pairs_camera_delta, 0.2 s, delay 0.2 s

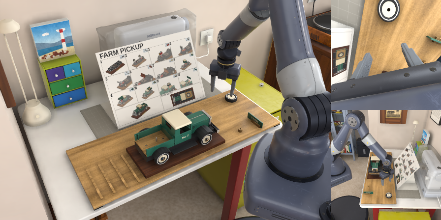R 229 -80 1281, 0 79 61, 93 23 -30, 67. Camera 822, 0 -79 -61

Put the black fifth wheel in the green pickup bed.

position x=+53 y=-7 z=+65 rotation rx=+0.3 ry=-5.8 rz=-4.7
